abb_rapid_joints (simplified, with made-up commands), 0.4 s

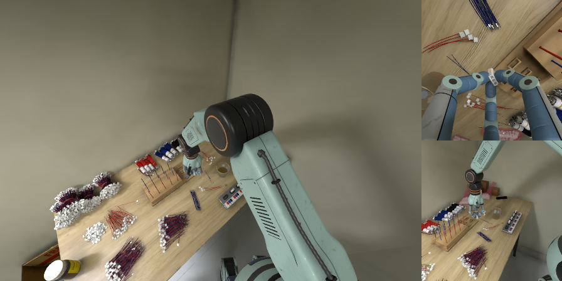R joints -30 46 92 -6 36 -14, 456 273 84, -1 0 -100, 66 75 -1, 8, tips 0 -12 145, 12 6 147, -10 4 145. Torso joints 288. Base. Camera 49 206 796, 65 -3 -76, -5 -100 0
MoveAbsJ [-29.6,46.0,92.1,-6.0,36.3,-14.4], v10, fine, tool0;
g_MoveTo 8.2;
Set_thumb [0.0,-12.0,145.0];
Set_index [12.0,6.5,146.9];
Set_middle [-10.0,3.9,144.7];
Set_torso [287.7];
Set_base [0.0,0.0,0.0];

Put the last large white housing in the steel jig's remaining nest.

MoveAbsJ [-27.1,41.1,103.6,-6.6,29.6,-50.5], v150, fine, tool0;
g_MoveTo 0.0;
Set_thumb [0.0,-9.6,144.4];
Set_index [3.2,1.5,142.1];
Set_middle [-6.1,3.6,143.5];
Set_base [-0.3,0.0,0.0];
